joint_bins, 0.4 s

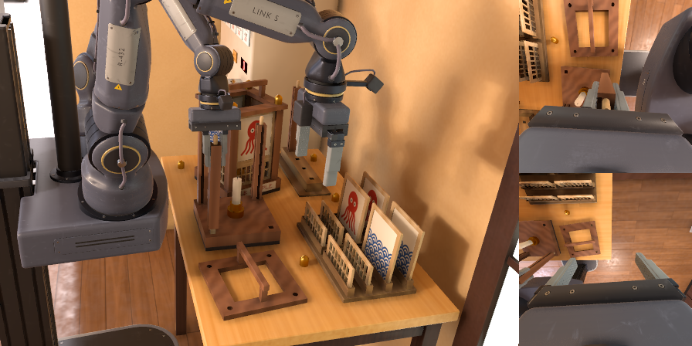R joints 0 5 -18 96 -18 74 -13, 380 -387 364, 0 0 -100, 0 -100 0, 110. L joints -58 34 -11 117 2 36 -47, 284 -82 237, -1 -20 -98, -100 6 0, 24. Torso joints 549. Base. Camera -10 -1144 756, 32 84 -44, 94 -32 6

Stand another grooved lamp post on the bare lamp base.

128 128 128 128 128 128 128 255 132 136 130 132 129 116 125 1 128 128 128 128
